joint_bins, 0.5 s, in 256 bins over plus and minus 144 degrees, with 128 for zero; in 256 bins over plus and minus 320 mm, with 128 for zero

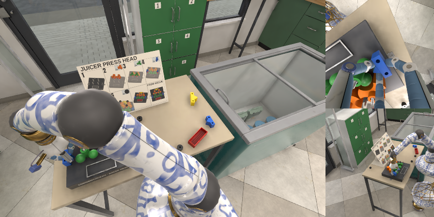R joints -57 34 -6 90 7 55 18, 371 408 89, -1 3 -100, 87 50 1, 21, tips 0 -18 144, 19 11 146, -14 8 144. Torso joints 524. Base. Head -21 51. Camera 11 124 692, 59 -22 -78, -35 -94 0

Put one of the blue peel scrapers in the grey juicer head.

128 129 128 128 128 127 128 12 128 128 128 128 128 128 128 128 128 128 128 128 128 128 128
